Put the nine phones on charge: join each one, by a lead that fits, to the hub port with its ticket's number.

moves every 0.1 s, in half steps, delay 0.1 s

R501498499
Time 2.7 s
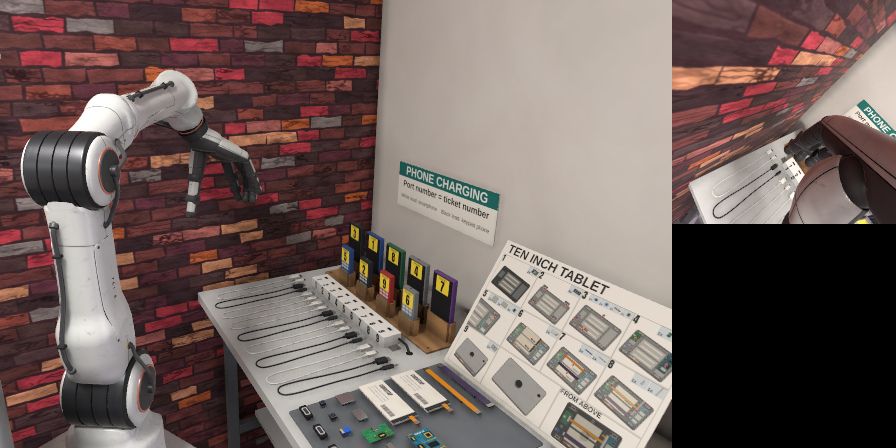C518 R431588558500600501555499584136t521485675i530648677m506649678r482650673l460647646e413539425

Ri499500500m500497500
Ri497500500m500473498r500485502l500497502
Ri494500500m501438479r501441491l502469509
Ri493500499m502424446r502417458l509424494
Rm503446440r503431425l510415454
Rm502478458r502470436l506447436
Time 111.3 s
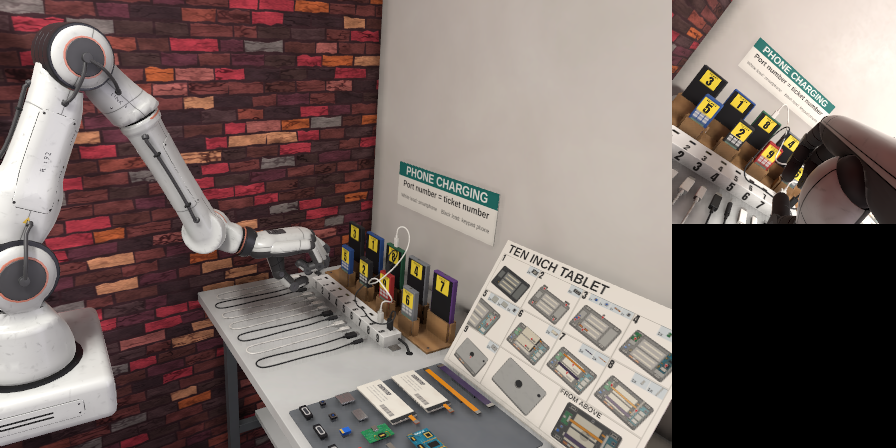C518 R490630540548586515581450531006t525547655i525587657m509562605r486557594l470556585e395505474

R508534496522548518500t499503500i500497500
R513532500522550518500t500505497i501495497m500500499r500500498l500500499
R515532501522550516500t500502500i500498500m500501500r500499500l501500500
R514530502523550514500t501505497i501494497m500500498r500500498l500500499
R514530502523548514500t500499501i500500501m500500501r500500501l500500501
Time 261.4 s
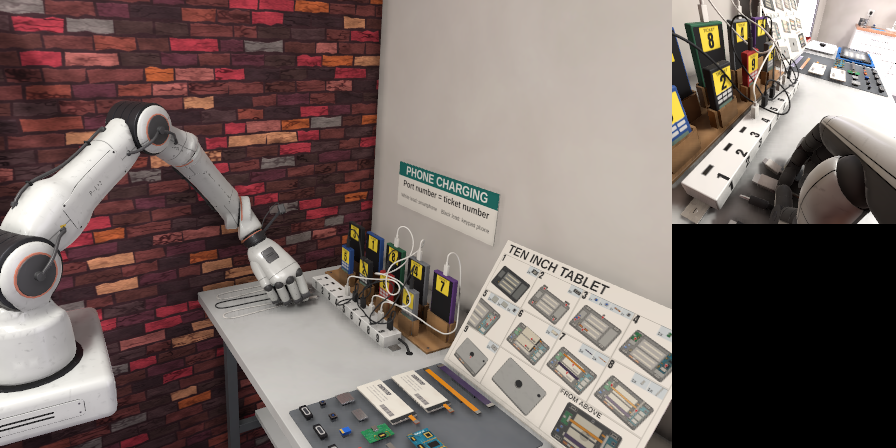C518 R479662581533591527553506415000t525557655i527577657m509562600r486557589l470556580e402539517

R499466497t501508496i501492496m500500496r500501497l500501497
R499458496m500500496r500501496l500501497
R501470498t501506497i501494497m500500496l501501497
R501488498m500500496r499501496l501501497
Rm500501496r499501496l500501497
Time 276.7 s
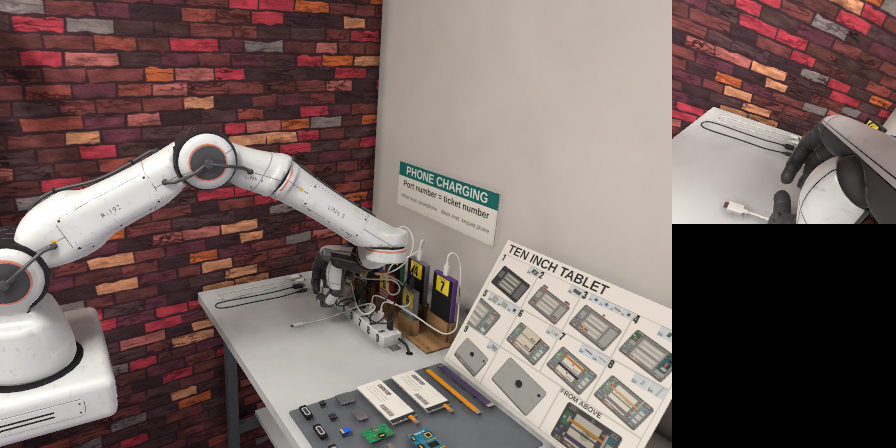C518 R492645547465593509471480594002t525550655i526584657m509562606r486557594l469555585e444546478

R496542488469504505500
R496528492485502501500
R499508497496500499500
hold
hold
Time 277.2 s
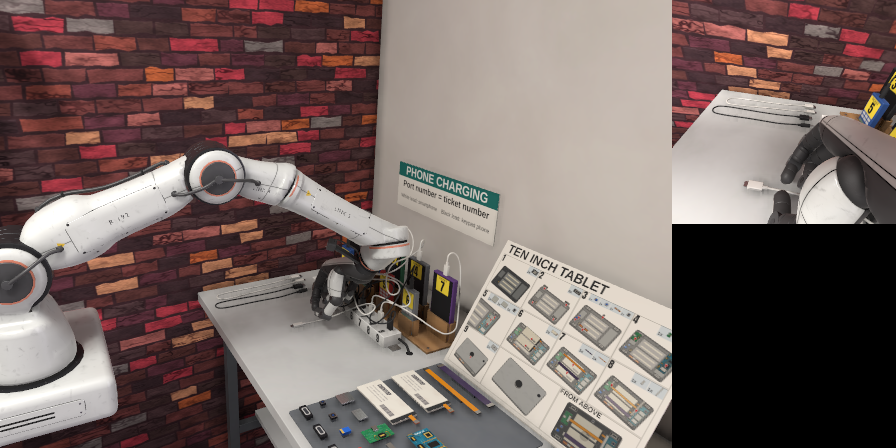C518 R492653543460591487474503596002t525550655i526584657m509562606r486557594l469555585e445552483

R498498499
hold
R496498499
hold
R498498499
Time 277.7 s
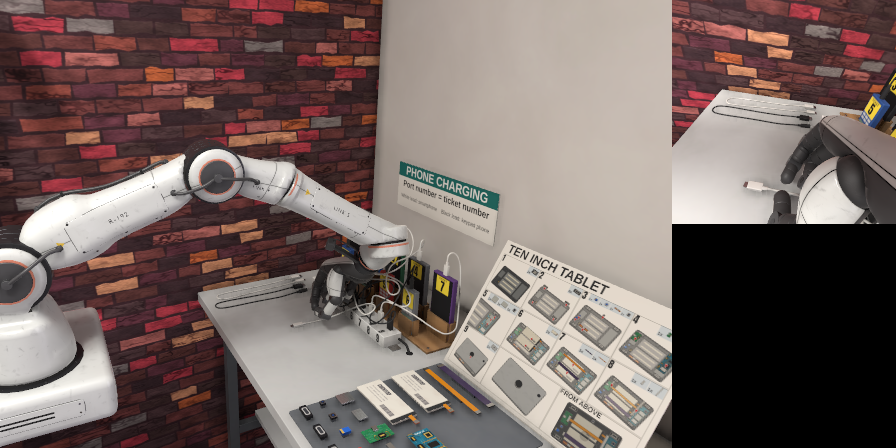C518 R491653543460591487474503596002t525550655i526584657m509562606r486557594l469555585e445552483

R498498499
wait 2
R474520502500480500500
R454540504500464500500
R463544505500472500500
R485532499t500503500i500497500
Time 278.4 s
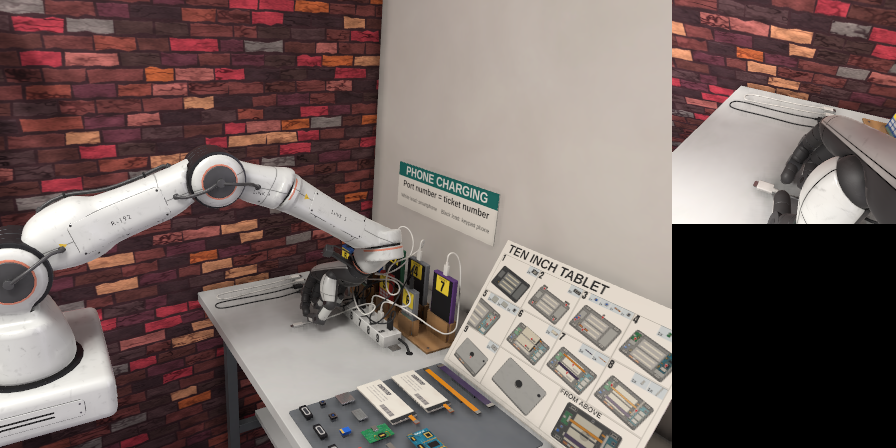C518 R486659544463591481459503591002t525550655i526584657m509562606r486557594l469555585e445555486

R497518497500498500500t500505500i500495500
Rt500505500i501495500
Rt500504500i501495500
Rt500503500i501495500
Rt500503500i500495500
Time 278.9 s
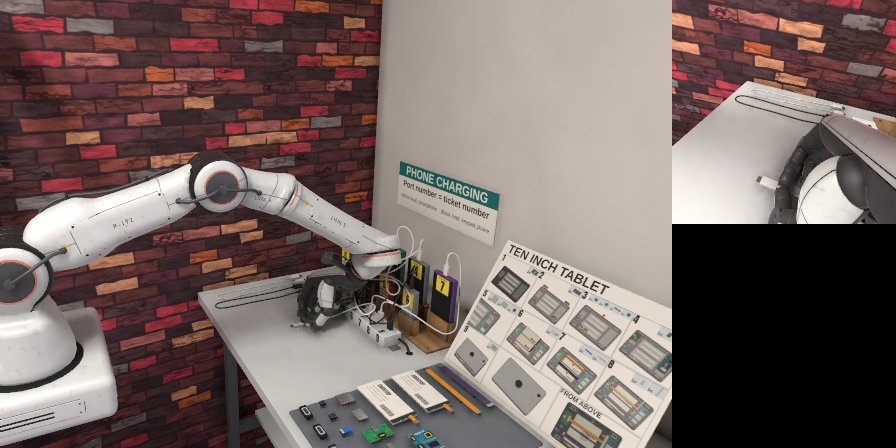C518 R485662544464591480457503590000t525555654i527578657m509562606r486557594l469555585e446558487

R498498499t499499500i499500500
Rt500504498i500495497m500500498r500500498l501500499
Rt501509496i502491495m500499495r500500496l501501496
Rt501512494i502488493r500500496
Rm500500495r500500496l501501496
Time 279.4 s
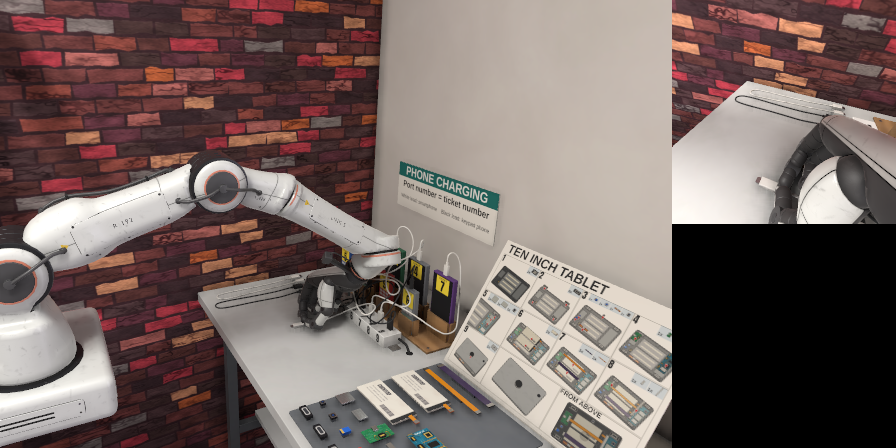C518 R485662544464591480457503590000t525556655i527575657m509561602r486557591l470556582e446558487

Rm500500495r500500496l501501496
Rr500500496
Rm500500496r500501496l500501497
Rm500500496r500501496l500501497
R499490497
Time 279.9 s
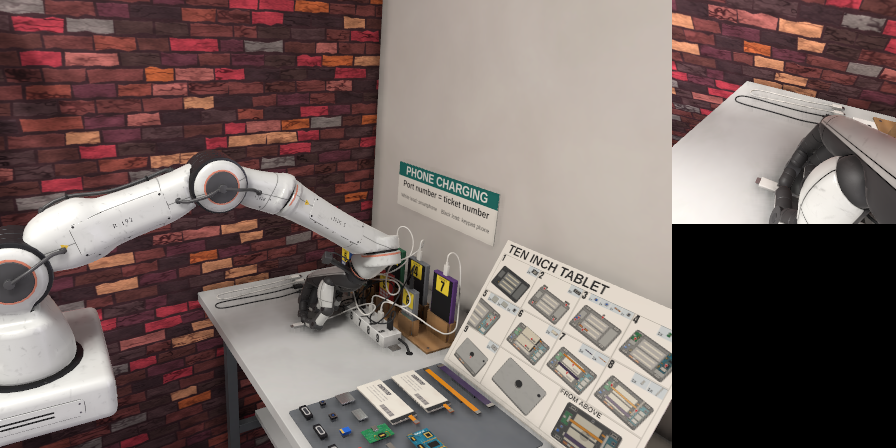C518 R485662544464591480457503590000t524556655i526575657m509561595r486558585l470558577e445558487

R499478497m500501496r500501496l500501497
R498464499t501509496i501492496l500501497
R498460499t501505497i501495497m500501497r499501497
R498472499m500502498r499502498
R499490497
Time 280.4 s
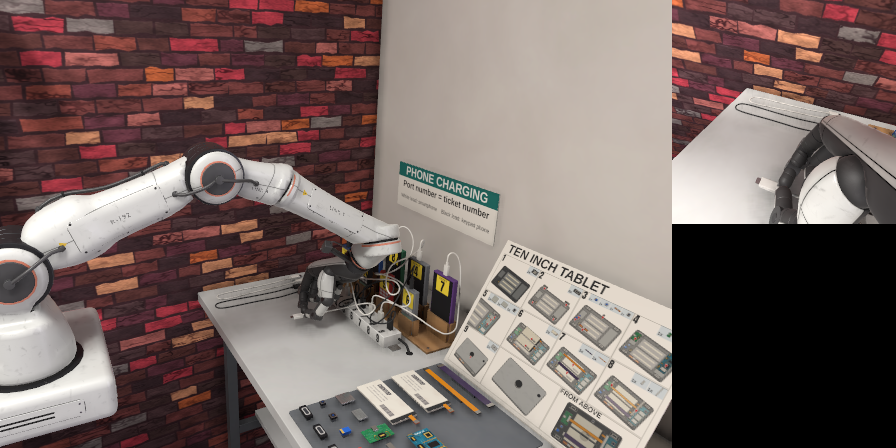C518 R485655544464591480457503590000t524556655i526575657m509563590r486559580l469559573e444554487

Rr500502499
hold
hold
hold
R509478511521504494500
R518456527544508487500
